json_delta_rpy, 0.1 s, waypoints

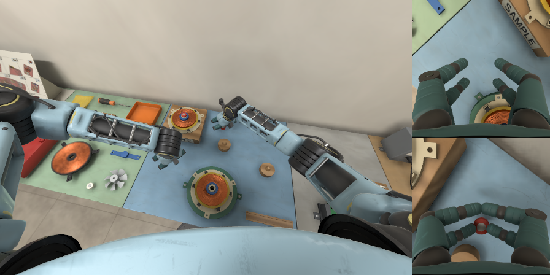R 613 -115 41, 37 13 -92, 34 -94 0, 0, tips 19 -6 108, 19 7 108, -19 15 109, -19 -16 109. L 398 127 115, 28 20 -94, 57 -82 0, 39, tips 19 28 131, 19 -28 131, -19 -28 131, -19 28 131. Base. Head -4 57. Camera 125 -4 672, 54 -4 -84, -6 -100 0

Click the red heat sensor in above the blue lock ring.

{"right": {"position": {"x": -93.8, "y": 24.7, "z": 34.7}, "rotation": {"roll": -0.3, "pitch": 0.1, "yaw": 0.4}, "thumb": {"thumb_x": 0.0, "thumb_y": 0.8, "thumb_z": -0.5}, "index": {"index_x": 0.0, "index_y": -1.9, "index_z": -1.3}, "middle": {"middle_x": 0.0, "middle_y": -4.0, "middle_z": -2.2}, "ring": {"ring_x": 0.0, "ring_y": 4.0, "ring_z": -2.2}}, "left": {"position": {"x": -0.7, "y": -1.0, "z": 1.3}, "rotation": {"roll": 0.0, "pitch": 0.2, "yaw": 0.1}, "thumb": {"thumb_x": 0.0, "thumb_y": -0.1, "thumb_z": 0.0}, "index": {"index_x": 0.0, "index_y": -0.2, "index_z": 0.0}, "middle": {"middle_x": 0.0, "middle_y": 0.1, "middle_z": 0.1}, "ring": {"ring_x": 0.0, "ring_y": -0.3, "ring_z": 0.8}}, "base": {"forward": 0.2, "left": -0.2, "turn_left": 0.0}, "head": {"pan": 0.2, "tilt": 0.1}}
